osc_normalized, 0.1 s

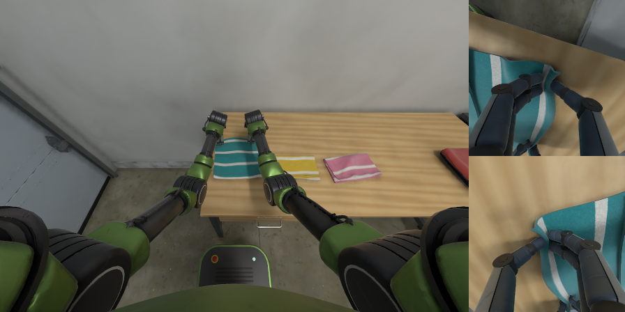R 739 -101 818, 0 -1 -100, -99 15 0, 4, tips 0 -11 144, 12 10 145, -12 10 145. L 730 89 819, 0 0 -100, 98 18 0, 10, tips 0 14 145, 12 -14 146, -12 -13 147. Base. Head 0 54. Camera 107 0 1534, 58 0 -81, 0 -100 0

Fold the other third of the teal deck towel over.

[0.000, 0.000, 0.000, 0.000, 0.000, 0.000, 1.00, 0.000, 0.011, -0.003, 0.000, -0.013, 0.000, 0.000, -0.013, 0.000, 0.000, 0.000, 0.000, 0.000, 0.000, 0.000, 1.00, 0.000, -0.062, -0.026, 0.000, 0.050, -0.019, 0.000, 0.044, -0.013, 0.000, 0.000, 0.000, 0.000, 0.000]
